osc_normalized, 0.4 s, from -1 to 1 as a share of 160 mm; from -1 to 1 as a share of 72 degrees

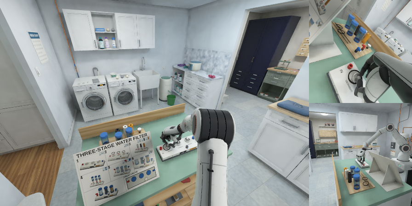R 658 -100 911, -2 1 -100, 77 64 -1, 3, tips 24 48 154, 26 82 157, 9 61 101, -14 57 90, -30 55 81. Base. Camera 31 137 1644, 86 -18 -48, -20 -98 0

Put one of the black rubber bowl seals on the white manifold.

[-0.001, 0.000, 0.062, 0.000, 0.000, 0.000, 0.78, 0.002, -0.054, 0.006, -0.010, 0.074, 0.000, 0.001, 0.004, 0.028, 0.000, -0.001, 0.018, -0.003, 0.000, 0.020, 0.000, 0.000, 0.000]
